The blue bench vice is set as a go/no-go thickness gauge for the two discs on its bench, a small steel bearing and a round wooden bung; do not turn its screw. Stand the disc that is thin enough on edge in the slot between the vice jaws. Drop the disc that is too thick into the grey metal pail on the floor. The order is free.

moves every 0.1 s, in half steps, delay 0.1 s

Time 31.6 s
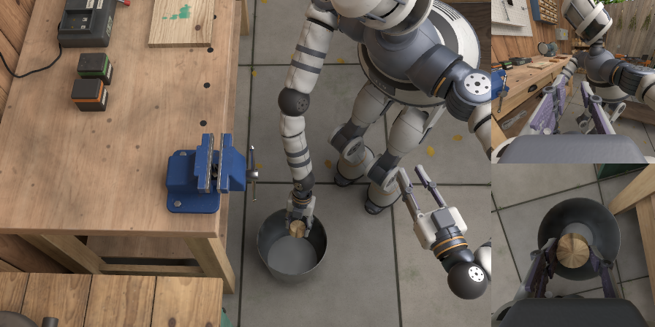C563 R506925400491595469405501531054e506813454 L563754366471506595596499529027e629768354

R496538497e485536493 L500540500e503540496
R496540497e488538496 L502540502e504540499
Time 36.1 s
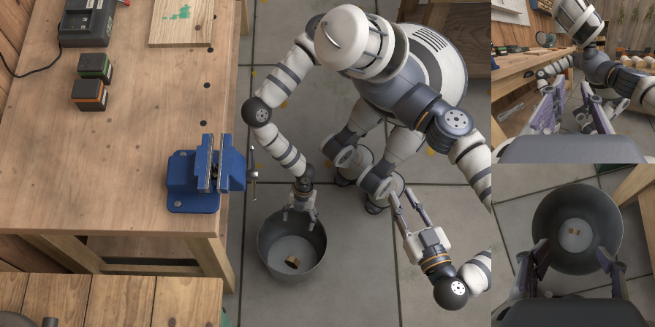C563 R507930408490594467405500531080e479824453 L563785367471506595596500529027e631799352

done
